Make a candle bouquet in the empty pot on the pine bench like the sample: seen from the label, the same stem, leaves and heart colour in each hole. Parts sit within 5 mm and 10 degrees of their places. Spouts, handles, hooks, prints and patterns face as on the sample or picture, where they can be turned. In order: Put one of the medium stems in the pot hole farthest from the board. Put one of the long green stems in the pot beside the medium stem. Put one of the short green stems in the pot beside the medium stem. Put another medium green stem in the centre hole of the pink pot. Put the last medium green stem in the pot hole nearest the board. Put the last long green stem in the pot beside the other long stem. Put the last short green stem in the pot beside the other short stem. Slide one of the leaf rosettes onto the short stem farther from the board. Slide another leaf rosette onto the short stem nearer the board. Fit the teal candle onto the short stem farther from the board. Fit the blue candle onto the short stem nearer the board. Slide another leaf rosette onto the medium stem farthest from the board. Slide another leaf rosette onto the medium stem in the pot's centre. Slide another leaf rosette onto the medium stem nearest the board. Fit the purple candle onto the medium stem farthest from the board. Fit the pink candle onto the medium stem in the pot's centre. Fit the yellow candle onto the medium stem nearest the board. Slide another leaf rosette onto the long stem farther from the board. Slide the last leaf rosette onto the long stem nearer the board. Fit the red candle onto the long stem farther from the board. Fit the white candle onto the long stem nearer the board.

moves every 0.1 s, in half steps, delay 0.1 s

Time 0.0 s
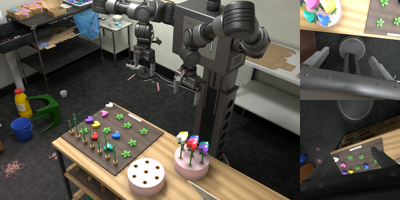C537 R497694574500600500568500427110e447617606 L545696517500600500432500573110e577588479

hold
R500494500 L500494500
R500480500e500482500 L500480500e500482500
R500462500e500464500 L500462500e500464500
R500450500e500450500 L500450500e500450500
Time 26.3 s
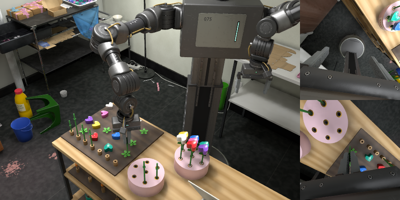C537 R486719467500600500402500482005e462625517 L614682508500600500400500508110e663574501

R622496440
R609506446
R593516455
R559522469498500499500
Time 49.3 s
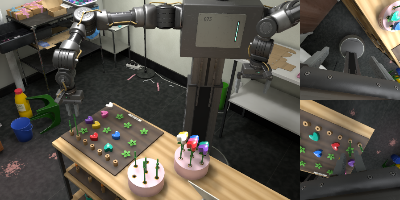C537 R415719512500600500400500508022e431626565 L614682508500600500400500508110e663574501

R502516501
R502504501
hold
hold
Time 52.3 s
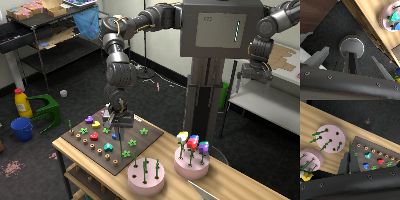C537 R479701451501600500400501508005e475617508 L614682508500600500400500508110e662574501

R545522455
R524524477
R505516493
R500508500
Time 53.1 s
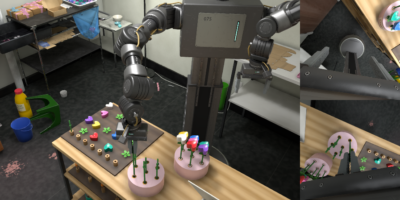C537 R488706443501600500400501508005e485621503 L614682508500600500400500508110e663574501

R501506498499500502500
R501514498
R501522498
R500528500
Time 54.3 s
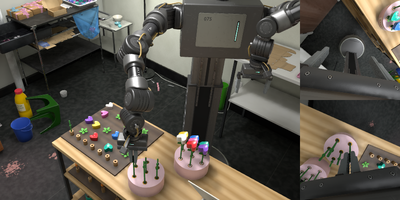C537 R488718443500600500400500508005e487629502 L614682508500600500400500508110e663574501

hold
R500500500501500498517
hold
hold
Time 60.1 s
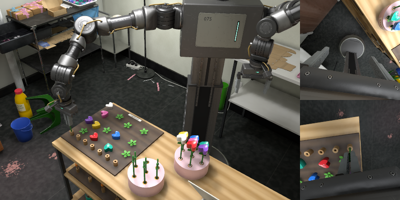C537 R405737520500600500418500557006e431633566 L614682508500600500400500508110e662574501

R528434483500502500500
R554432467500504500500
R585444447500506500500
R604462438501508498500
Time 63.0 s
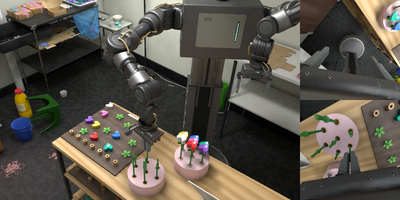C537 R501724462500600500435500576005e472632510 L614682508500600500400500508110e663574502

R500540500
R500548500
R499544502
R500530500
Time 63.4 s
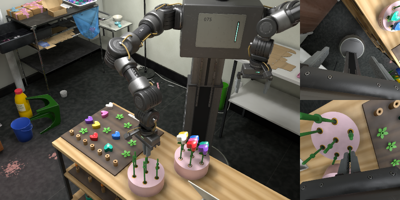C537 R501733462500600500435500576006e473637509 L614682508500600500400500508110e663574502

R500514500
hold
hold
R502502501500500500516
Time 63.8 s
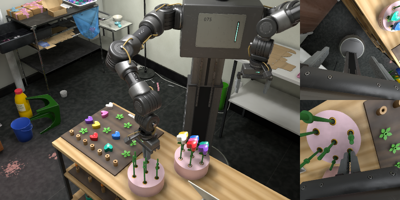C537 R501735462500600500435500576006e473638509 L614682508500600500400500508110e663574502

hold
hold
hold
R500498500
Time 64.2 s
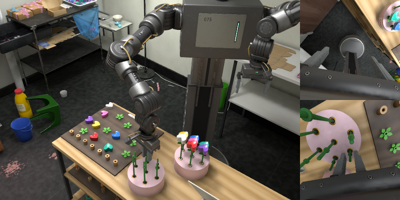C537 R501736462500600500435500576022e473638509 L614682508500600500400500508110e663574502

hold
hold
hold
hold
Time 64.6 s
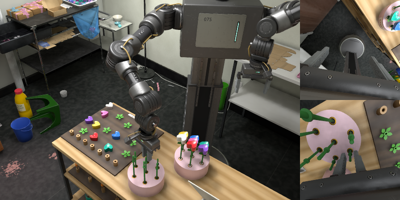C537 R501735462500600500435500576022e473638509 L614682508500600500400500508110e663574502

hold
R500492500
R500480500
R500462500
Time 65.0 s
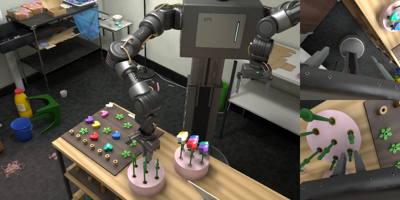C537 R501735462500600500435500576022e473637509 L614682508500600500400500508110e663574502

R498450506
R491446529500498500500e467462517
R480456557500494500529e447460537
R467478590500490500500e426478553
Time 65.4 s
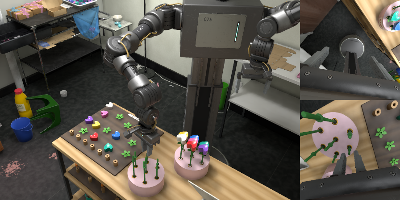C537 R500725465500600500435500576022e467631513 L614682508500600500400500508110e663574501

R458502613500490500500e417494569
R455520626502488501500e418512578
R456526624501488498500e423512582
R457534627503488499500
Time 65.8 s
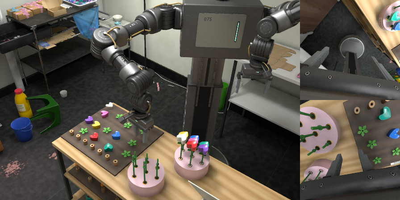C537 R492726487500600500429500571051e451631527 L613682508500600500400500508110e662574501

R455536626500488500500
R458534625500488500500
R456540624502488501500
R457546621503488499500
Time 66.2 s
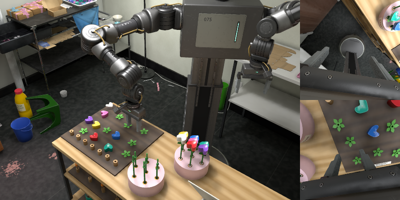C537 R483733511500600499424500565051e439635545 L614682508500600500400500508110e663574502

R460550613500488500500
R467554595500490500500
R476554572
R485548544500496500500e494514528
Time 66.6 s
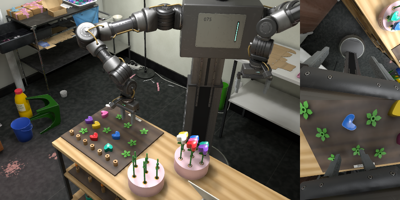C537 R476743532500600500419500559051e433640561 L613682508500600500400500508110e663574501

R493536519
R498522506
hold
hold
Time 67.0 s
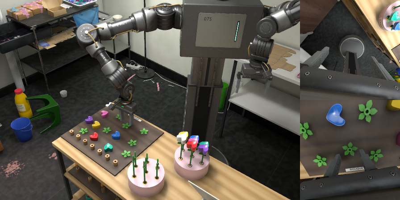C537 R474750536500600500418500558051e433642562 L614682508500600500400500508110e663574501

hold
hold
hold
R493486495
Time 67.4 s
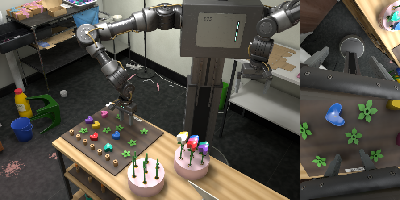C537 R474749536500600500418500558051e433642562 L614682508500600500400500508110e663574501

R482478491
R460482480
R446496474
R451510477
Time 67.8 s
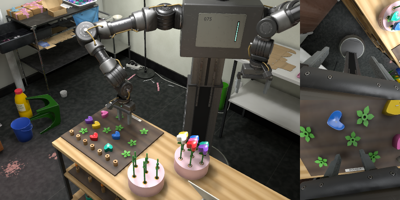C537 R469747534500600500418500558051e432639565 L614682508500600500400500508110e663574501

R469518486
R487516495
hold
hold
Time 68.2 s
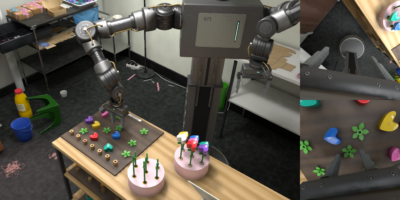C537 R464749531500600500419500558051e432640566 L613682508500600500400500508110e663574501

hold
hold
R502518501500498500500
R502536501
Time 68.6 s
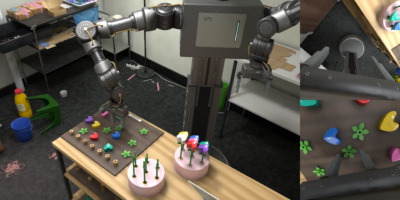C537 R464749531500600500418500558051e432640566 L614682508500600500400500508110e663574501

R502536501
R500522500
R500508500500500500500
hold
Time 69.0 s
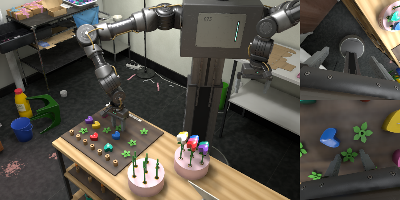C537 R464755531500600500418500557051e433643563 L614682508500600500400500508110e663574501

hold
R500500500500500500488
hold
hold
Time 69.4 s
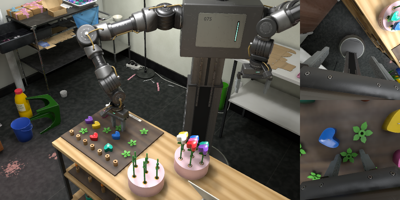C537 R464755531500600500418500557050e433643563 L614682508500600500400500508110e663574501

hold
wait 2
R503480499
R505460493
R519436469
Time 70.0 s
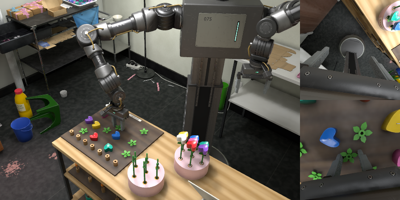C537 R464752531500600500418500557042e432641564 L614682508500600500400500508110e663574501

R538424442e509468456
R556424412
R565434394
R571450384
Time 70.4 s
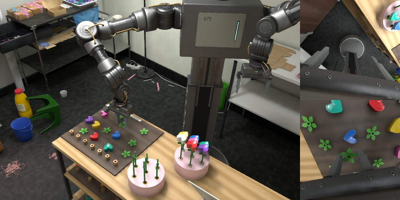C537 R473738516500600500418500557042e436636552 L614682508500600500400500508110e662574501

R575458379
R574462381
R574462381e576480394
R574464381e586478396
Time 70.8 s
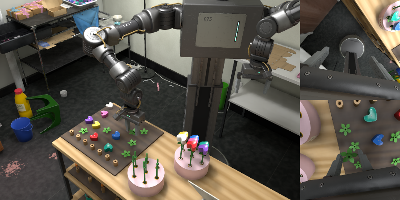C537 R488730493500600500418500557042e449634530 L614682508500600500400500508110e662574501

R578464378
R578468378
R574472383
R565482394
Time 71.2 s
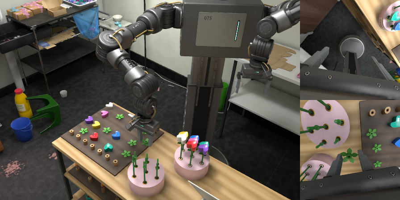C537 R503724469500600501418500557042e468630512 L614682508500600500400500508110e662574501

R555494410
R537510439
R520518465
R507516488
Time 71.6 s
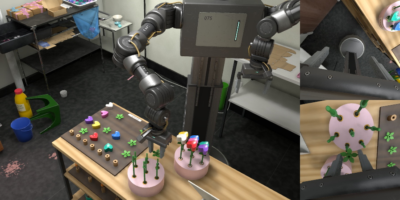C537 R511724456500600500418500557042e483632504 L614682508500600500400500508110e662574501

hold
hold
hold
R500498500
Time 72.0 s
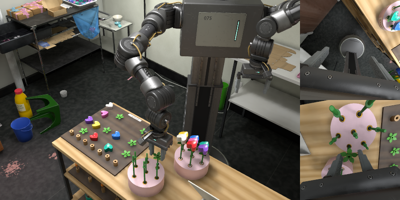C537 R511725455500600500418500557042e483632503 L614682508500600500400500508110e662574501

hold
hold
hold
R500498500
hold
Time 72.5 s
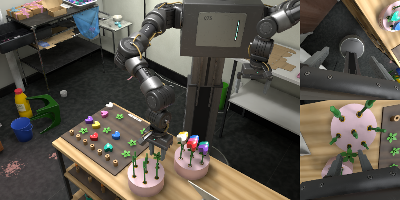C537 R512725455500600500418500557042e483632503 L614682508500600500400500508110e662574501

hold
R500500500
hold
R500504500
R500512500
R500518500
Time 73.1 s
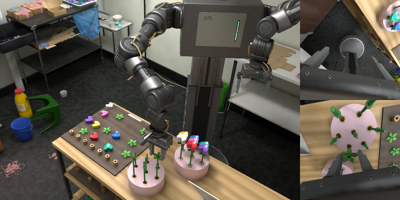C537 R512725455500600500418500557042e484633503 L614682508500600500400500508110e662574501

R500524500
R500530500
R499538502
R500534500
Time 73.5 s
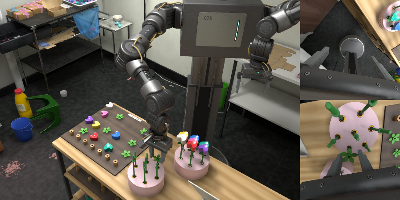C537 R511731455500600500418500557042e485637503 L614682508500600500400500508110e662574501

R500524500
R500512500
hold
hold
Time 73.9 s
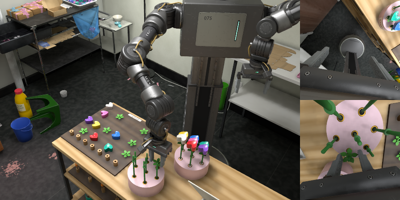C537 R511735455500600500418500557042e486639503 L614682508500600500400500508110e662574501

hold
hold
R500502500500500500510
R500502500500498500509
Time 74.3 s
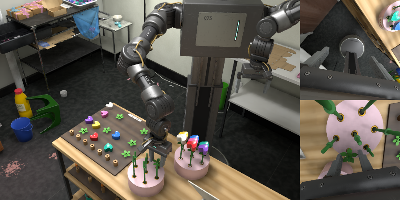C537 R511735455500600500418500557042e486639503 L614682508500600500400500508110e662574501

hold
hold
hold
R500498500
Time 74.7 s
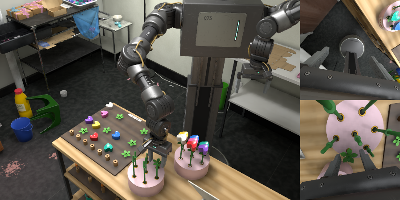C537 R511735455500600500417500556051e486639503 L614682508500600500400500508110e662574501

hold
hold
hold
R500492500
R500482500
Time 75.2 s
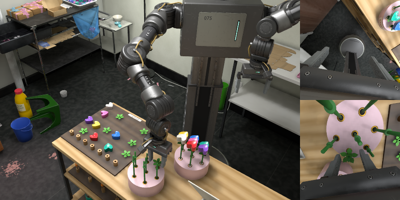C537 R511735455500600500417500556051e485639503 L614682508500600500400500508110e662574501

R500464500
R496452505500502500500
R479446520500512500500
R455452538500522500500e438460527
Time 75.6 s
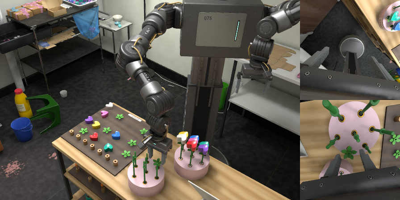C537 R511728455500600500418500557051e481633504 L614682508500600500400500508110e662574501

R426476563500534500500e413466547
R407502584503544499500
R399526594503548499500
R400542590500548500500
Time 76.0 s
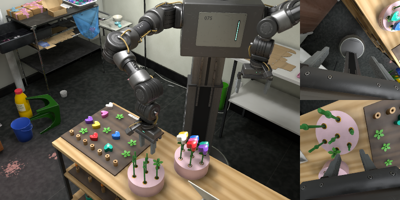C537 R496724468500600500435500576051e463631516 L614682508500600500400500508110e662574501

R411560579500544500500
R423578571500538500500
R444586551502528501500
R466584532500516500500
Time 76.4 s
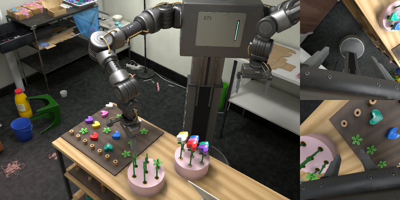C537 R479737483500600500458500591051e451639529 L614682508500600500400500508110e662574501

R484566513
R493546506500502500500
R500522500
hold
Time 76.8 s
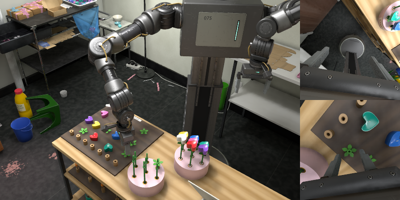C537 R476749486500600500463500593051e451645530 L614682508500600500400500508110e662574501

hold
hold
hold
R500518500
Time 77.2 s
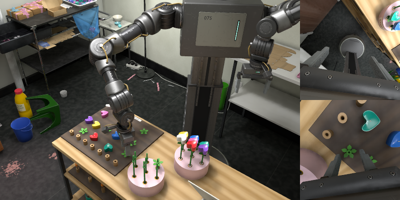C537 R476749486500600500463500593051e451645530 L614682508500600500400500508110e662574501

R500534500
R502536501
R500522500
hold
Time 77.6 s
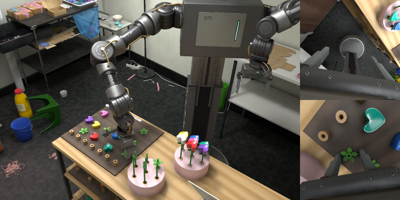C537 R476755486500600500463500593051e453648529 L614682508500600500400500508110e662574501

hold
hold
R500500500500500500488
hold
hold
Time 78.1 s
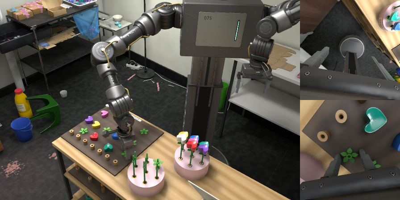C537 R476755486500600500463500593051e453649529 L614682508500600500400500508110e662574501

hold
R501500503
hold
hold
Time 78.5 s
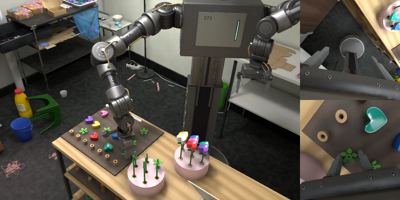C537 R476755486500600500463500593042e453649529 L614682508500600500400500508110e662574501

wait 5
R500502500
hold
hold
R500482500
R501460498
R505422493500504500500
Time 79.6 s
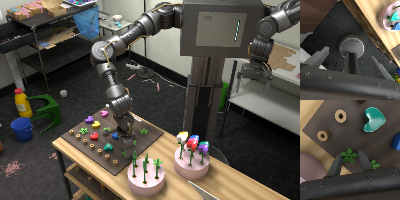C537 R476752486500600500463500593042e452647529 L614682508500600500400500508110e662574501

R513392488500508500500
R532376474500522500500
R549380457500536500500e520440465
R574404432502556501500e553448435
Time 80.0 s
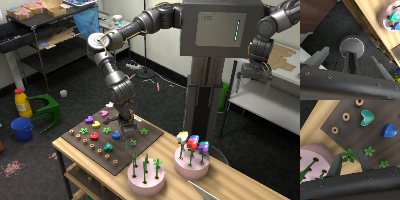C537 R481730482500600499476501597042e451636528 L613682508500600500400500508110e662574501

R587436416502568501500e580446417
R588470416502568501500e590466419
R576492427500560500500e582486433
R552512454500540500500e559510459
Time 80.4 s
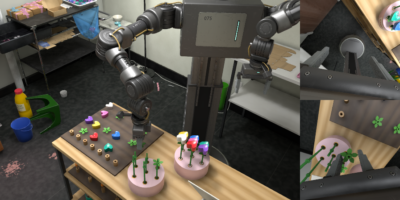C537 R498722466500600501519499598042e467629513 L614682508500600500400500508110e662574501

R527522476498522499500
R507520492
R501510498
hold
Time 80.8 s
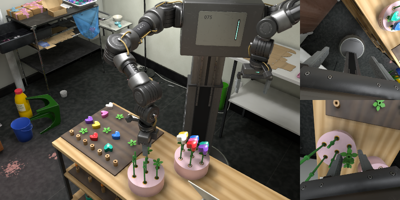C537 R501725463500600500529500596042e471632510 L613682508500600500400500508110e662574500

hold
hold
hold
R497506501
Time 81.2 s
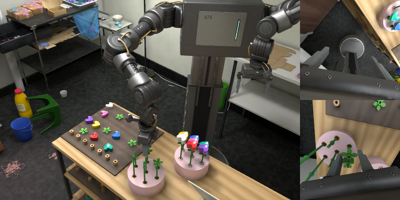C537 R501725463500600500528500596042e471632510 L614682508500600500400500508110e662573500

R497514501
R497522501
R500526500
R502532501
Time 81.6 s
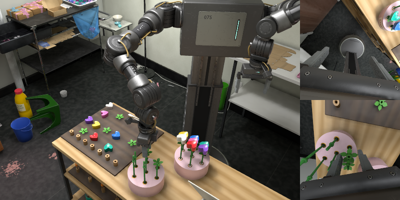C537 R501728463500600500528500596042e472633510 L614682508500600500400500508110e662573500

R502536501
R500530500
R499520502
hold
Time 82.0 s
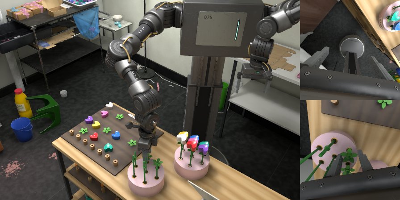C537 R501735463500600500528500596042e473638510 L614682508500600500400500508110e662573500

hold
R500500500
hold
hold
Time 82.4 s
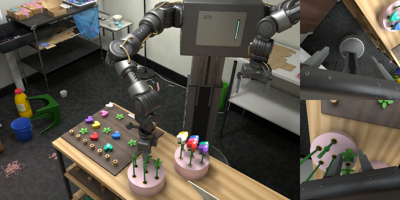C537 R501735463500600500528500596042e473638510 L614682508500600500400500508110e662573500

R500500500500500500510
R500500500499500502509
hold
hold
hold
